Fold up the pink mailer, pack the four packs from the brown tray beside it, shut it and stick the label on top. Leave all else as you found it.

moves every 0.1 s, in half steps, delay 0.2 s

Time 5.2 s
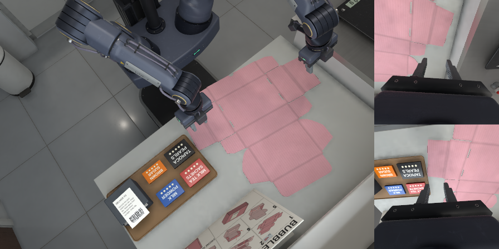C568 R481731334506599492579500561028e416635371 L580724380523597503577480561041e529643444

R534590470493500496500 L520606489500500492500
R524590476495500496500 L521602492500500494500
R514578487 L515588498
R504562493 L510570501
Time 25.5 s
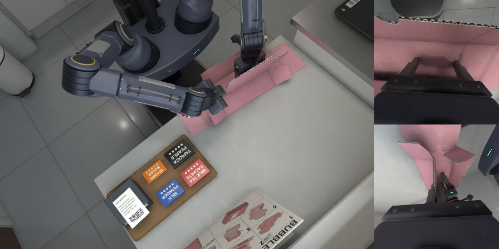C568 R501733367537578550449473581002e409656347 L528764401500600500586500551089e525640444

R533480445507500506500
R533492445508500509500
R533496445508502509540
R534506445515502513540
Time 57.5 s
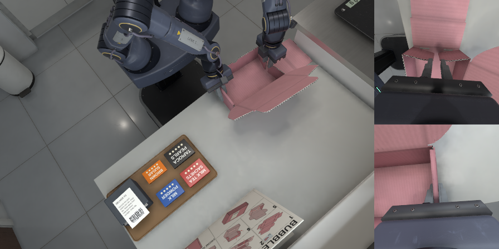C568 R502759374520592466415499447009e447640383 L546748403501600499552499415020e536640464

hold
R495500503
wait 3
R496502501500500500507
R496506501
R496512501
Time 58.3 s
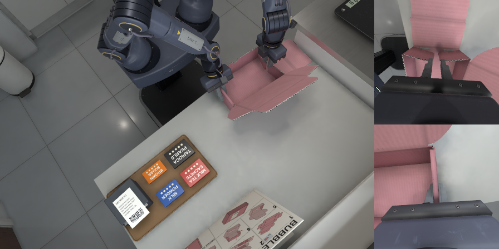C568 R501759374520592466415500447008e447640383 L546748403501600499552499415020e536640465

R496520501
R496528501
R496530499499500502507
R496530499
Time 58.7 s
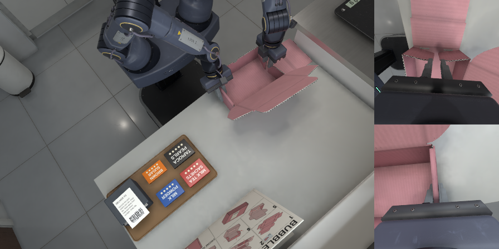C568 R501760374521592467415500447009e447641383 L546748403501600499552499415020e536640464

R497530497
R497528495
hold
hold
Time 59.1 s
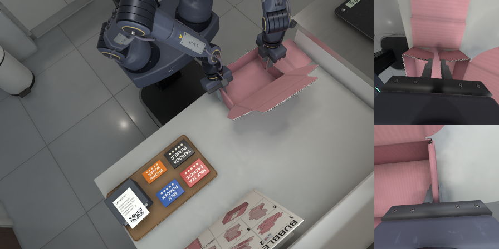C568 R501762375518594470415500447009e449642381 L546748403501600499552499415020e536640464

R500520492487498496510
R500512492487498496508
R500502492
R500496492
R500492492
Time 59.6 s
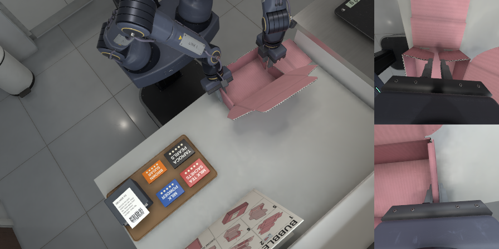C568 R501762375518594471415500447009e448642381 L546748403501600499552499415020e536640464

R500494494
R501496496495500496500
hold
hold
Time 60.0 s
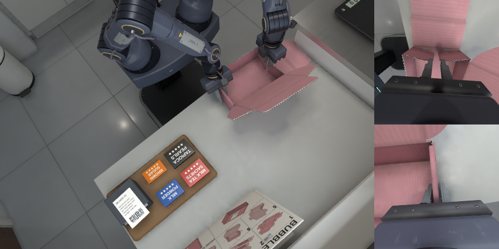C568 R501761374519593468415499447017e448642382 L546748403501600499552499415020e536641464

hold
R498500499
hold
hold
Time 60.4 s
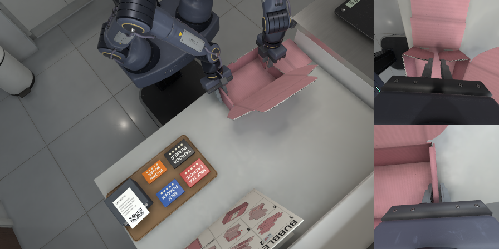C568 R501761374520592467415499447017e448641383 L546748403501600499552499415020e536640464

L499462504
R498500499498500499482 L499424502500498500480
R498498499 L502424499500488500500
R499498498 L507460498500474500500
